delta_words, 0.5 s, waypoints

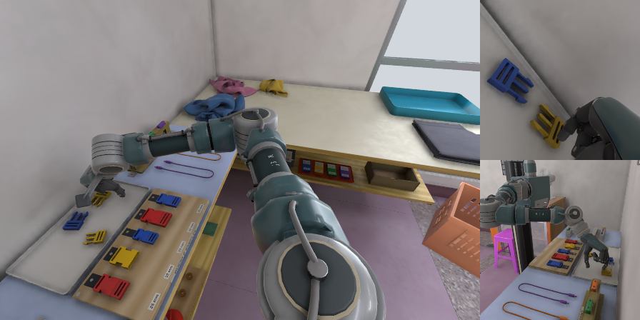R -380 475 408, 3 96 26, -98 -2 18, 31, tips 15 15 124, 15 78 125, 6 44 74, -10 40 66, -21 40 59. Camera 509, 0 65 76, 100 0 0

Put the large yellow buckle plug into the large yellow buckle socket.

R left 43 down 2 away 10 tipaway 0 open 1t500500500i500500501m500500500r500500499l500500500
